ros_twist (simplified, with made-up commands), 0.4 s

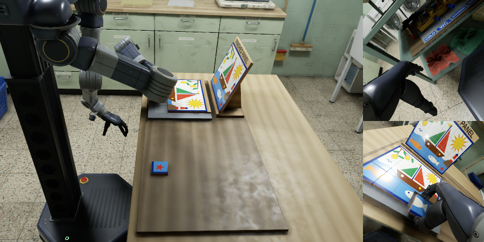R 336 87 889, 0 0 -100, 100 0 0, 50, tips 16 14 125, 24 79 125, 7 79 125, -10 43 56, -22 42 51. L 104 290 506, 0 0 -100, -100 0 0, 96, tips 15 12 123, 21 -106 124, 4 -106 125, -13 -107 122, -28 -104 102. Base. Camera 363 -1002 1541, 7 81 -59, 100 -5 5

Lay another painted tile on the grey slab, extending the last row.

right_twist: {linear: {x: 0.002, y: -0.002, z: -0.028}, angular: {x: 0.00, y: -0.02, z: 0.02}}
right_gripper: {position: 0.036}
right_thumb: {thumb_x: 0.000, thumb_y: 0.000, thumb_z: 0.000}
right_index: {index_x: 0.000, index_y: 0.000, index_z: 0.000}
right_middle: {middle_x: 0.000, middle_y: 0.000, middle_z: 0.000}
right_ring: {ring_x: 0.000, ring_y: 0.000, ring_z: 0.000}
right_little: {little_x: 0.000, little_y: 0.000, little_z: 0.000}
left_twist: {linear: {x: 0.000, y: 0.000, z: 0.000}, angular: {x: 0.00, y: 0.00, z: 0.00}}
left_gripper: {position: 0.096}
left_thumb: {thumb_x: 0.000, thumb_y: 0.000, thumb_z: 0.000}
left_index: {index_x: 0.000, index_y: 0.000, index_z: 0.000}
left_middle: {middle_x: 0.000, middle_y: 0.000, middle_z: 0.000}
left_ring: {ring_x: 0.000, ring_y: 0.000, ring_z: 0.000}
left_little: {little_x: 0.000, little_y: 0.000, little_z: 0.000}
cmd_vel: {linear: {x: 0.000, y: 0.000}, angular: {z: 0.000}}
